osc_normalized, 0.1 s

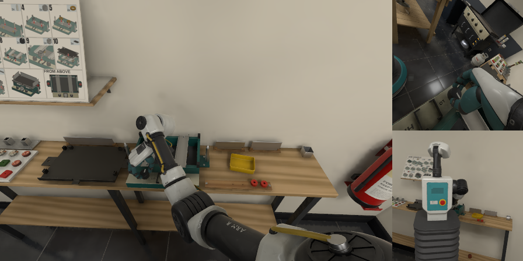R 538 -55 81, 0 0 -100, -1 100 0, 25, tips 15 27 124, 25 66 125, 6 67 125, -10 43 56, -22 42 51. Base. Head -28 40. Camera 75 -41 662, 67 -36 -65, -46 -89 1

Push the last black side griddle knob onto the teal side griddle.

[0.000, 0.001, -0.006, 0.000, 0.000, 0.000, 0.80, -0.001, -0.010, 0.007, 0.000, 0.000, 0.000, 0.000, 0.000, 0.000, 0.000, 0.000, 0.000, 0.000, 0.000, 0.000, 0.000, 0.000, 0.000, 0.000, 0.000]
